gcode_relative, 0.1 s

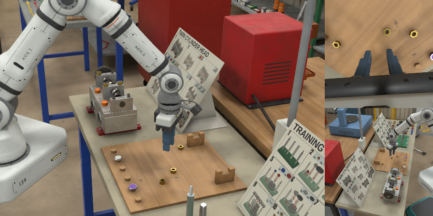R 493 271 86, 0 1 -100, 11 -99 -1, 30. Base. Camera 1043 -884 871, -40 80 -46, 89 46 2

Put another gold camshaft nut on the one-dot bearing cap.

G91 G1 X8.2 Y-4.8 Z-13.2 A0.0 B-0.2 C1.5 S29.6
